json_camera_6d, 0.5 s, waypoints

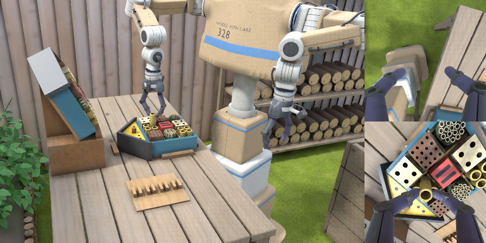R -117 -34 1378, -4 90 43, 91 21 -36, 20, tips 0 -18 146, 0 19 146. L 297 62 1102, -4 90 44, -80 24 -55, 68, tips 0 42 146, 0 -42 146. Base. Camera 715, 4 -90 -44
{"right": {"position": [-0.117, -0.034, 1.378], "rotation": [0.417, -0.378, 0.827, 0.908, 0.211, -0.362], "gripper": 0.020, "thumb": [0.000, -0.018, 0.146], "index": [0.000, 0.019, 0.146]}, "left": {"position": [0.297, 0.062, 1.102], "rotation": [0.601, 0.378, -0.705, -0.798, 0.236, -0.554], "gripper": 0.068, "thumb": [0.000, 0.042, 0.146], "index": [0.000, -0.042, 0.146]}, "base": [0.000, 0.000, 0.000]}

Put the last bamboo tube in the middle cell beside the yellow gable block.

{"right": {"position": [-0.118, 0.006, 1.397], "rotation": [0.416, -0.376, 0.828, 0.908, 0.210, -0.361], "gripper": 0.005, "thumb": [0.000, -0.008, 0.142], "index": [0.000, 0.005, 0.141]}, "left": {"position": [0.297, 0.062, 1.103], "rotation": [0.600, 0.378, -0.705, -0.799, 0.236, -0.554], "gripper": 0.068, "thumb": [0.000, 0.043, 0.146], "index": [0.000, -0.042, 0.146]}, "base": [0.000, 0.000, 0.000]}
